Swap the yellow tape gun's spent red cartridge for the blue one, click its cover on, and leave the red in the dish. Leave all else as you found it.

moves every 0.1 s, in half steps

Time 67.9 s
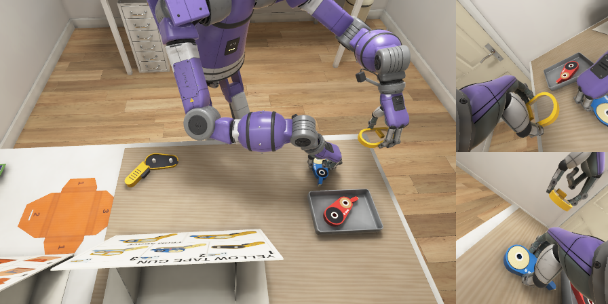C554 R574690371500600500600500501043t515517624i524577625m506574625r490540563e479650385 L612660377500600500474500597053t515489624i524420625m507422626r489457556e611634472

R500472500i497472492
R500464500r500501497
R488458501500496500500
R467454501500490500500
R441464503500480502500t506551478r500501498
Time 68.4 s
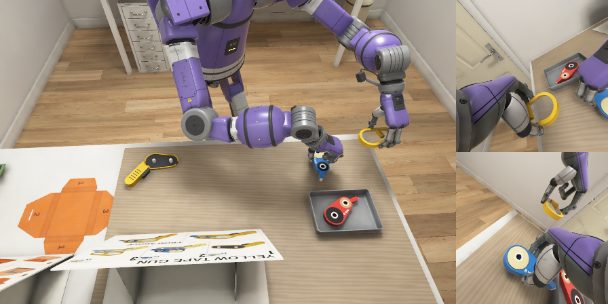C554 R573681371500600499600500503043t515517624i524576625m508574625r490541559e476648382 L612660377500600500474500597053t515489624i524420625m507422626r489457556e611634472

R415482506500472502500
R402496509502468500500
R399500508502466500500t507551478r500501499
R399502508502466502500
R399502508500466502500
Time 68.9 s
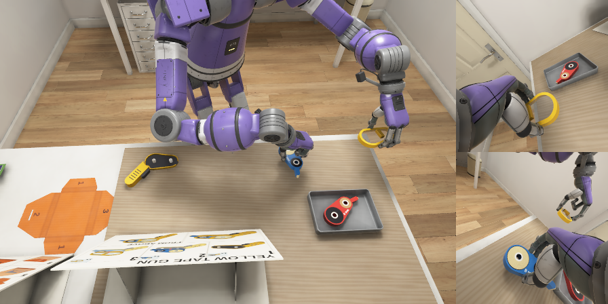C554 R546677373501600499594500533043t515517624i524576625m508574625r490543556e454646379 L612660377500600500474500597053t515489624i524420625m507422626r489457556e611634472

R397502508500466502500
R399500508502466502500
R397502508502464502500 Lt507448481
R397502508502466502500
R397502508502466500500
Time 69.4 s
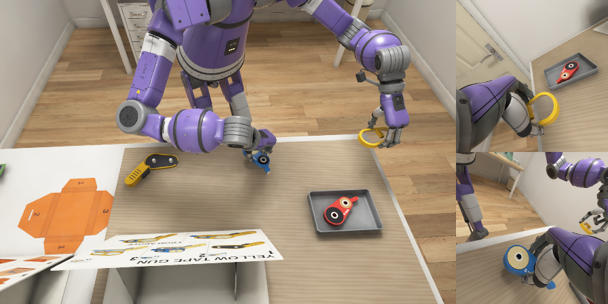C554 R518677375500600500579500561043t515517624i524576625m508574625r490543556e432639380 L612660377500600500474500597053t516489625i523420625m507423626r489457556e611634472

R399500506500466500500
R399500506500466502500e433450511
R397502508500466502500
R397502508500466502500
R397500508502466502500
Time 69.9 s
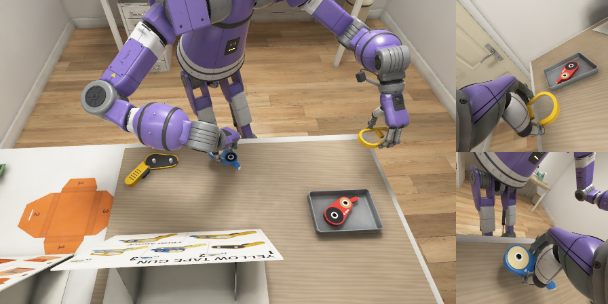C554 R491677377500600499556500583043t515517624i524576625m508574625r490543556e414626384 L612660377500600500474500597053t517489625i523420625m507423626r489457556e611634472

R397500508502466502500 Lt503448481
R397500508500466502500
R397502508500466502500
R401500507500466500500
R399500506500466500500
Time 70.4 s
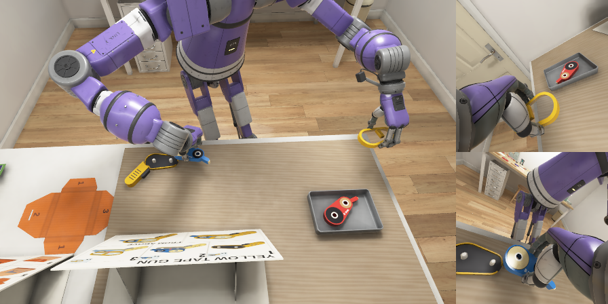C554 R463677379501600499527500596043t515517624i524576625m508574625r490543556e401606389 L612660377500600500474500597053t516489625i523420625m507423626r489457556e611634472

R399500508500466502500
R405504506500468502500
R419512505500472502500
R444520504500480502500
R474526502
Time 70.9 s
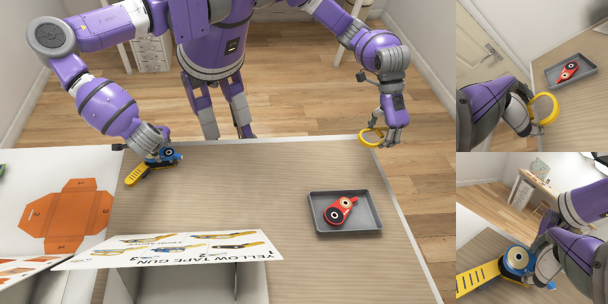C554 R442679380500600499502501600043t515517624i524576625m508574625r490543556e398589391 L612660377500600500474500597053t516489625i523420625m507423626r489457556e611634472

R492524502t508551478
R500512500500500500500
hold
Lt503448481
hold
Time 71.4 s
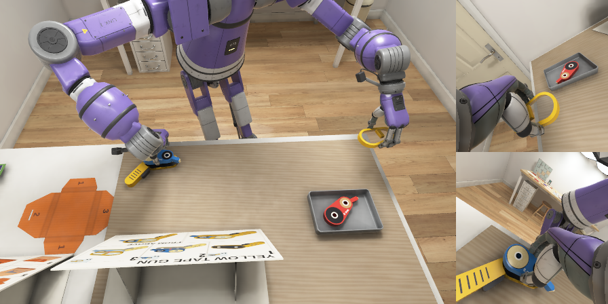C554 R440683380500600500500500600043t518517625i524576625m508573625r490543556e398591391 L612660377500600500474500597053t516489625i523420625m507423626r489457556e611634472

hold
R504502501
R506502501500498500500
R508502500500496500500t503551478
R508504498
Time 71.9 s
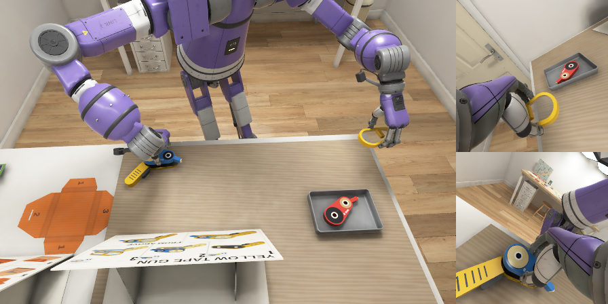C554 R441683380500600500499500600043t518516625i524576625m508573625r490543556e398593391 L612660377500600500474500597053t515489624i523421625m507423626r489457556e611634472

R504506499
R502508500
R500510502
R500510500
R500510500
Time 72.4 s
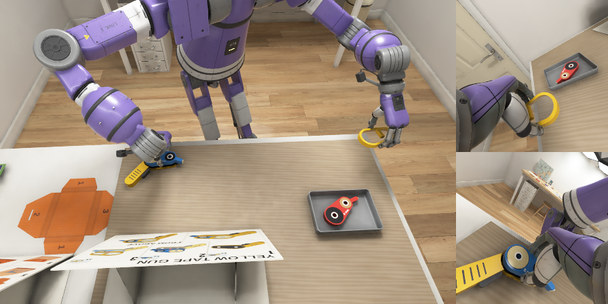C554 R442686380500600500498500600043t517517625i524576625m508573625r490543556e399596391 L612660377500600500474500597053t515489624i523421625m507423626r489457556e611634472

R500512500
R500512500
R500512500
R500510500
R500508500
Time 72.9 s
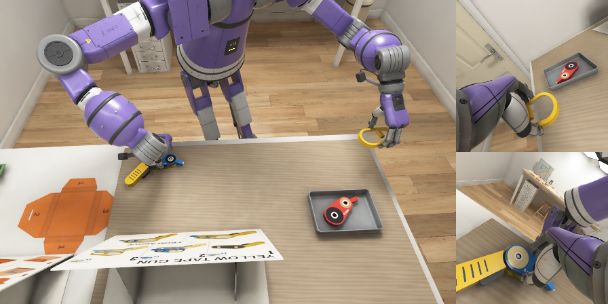C554 R442689380500600500498500600043t517517625i524576625m508573625r490543556e399599391 L612660377500600500474500597053t515489624i523421625m507423626r489457556e611634472

hold
R500506500
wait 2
Rt501528493i499486497m498487496
Rt499500500i500499500m500499500
Rt500499500i500501500m500501500
Rt500499500i500502500m501502500
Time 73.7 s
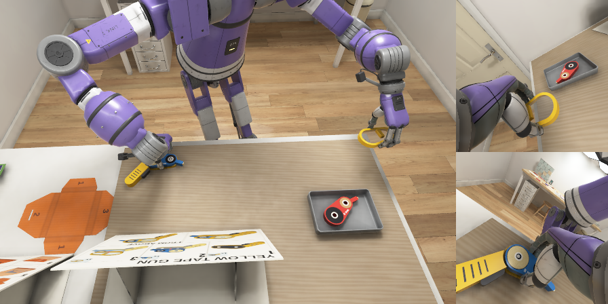C554 R442689380500600500498500600046t516514625i524577625m507574625r490543556e399599391 L612660377500600500474500597053t515489624i523421625m507423626r489457556e611634472

R500506500t500499500i500502500m501503501
Rt500499500i500503500m500504501
Rt500493499i500508500m500510501r500499504
Rt499490499i500513500m499518501r500498506
Rt499491500m499522501r500497507
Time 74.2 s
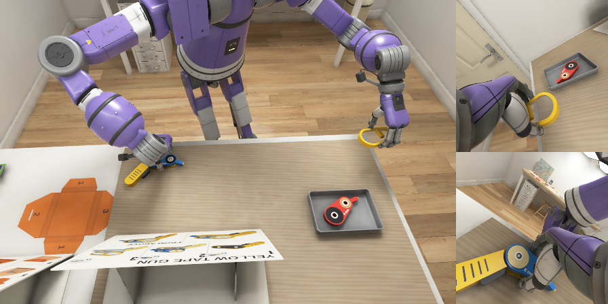C554 R442690380500600500498500600066t516506624i524588626m507587625r490541561e399600391 L612660377500600500474500597053t515489624i523421625m507423626r489457556e611634472

Rt499496500i500505500m499509500r500499505
Ri500499500m499500500r500500504
Rt500501500m500495500
hold
hold
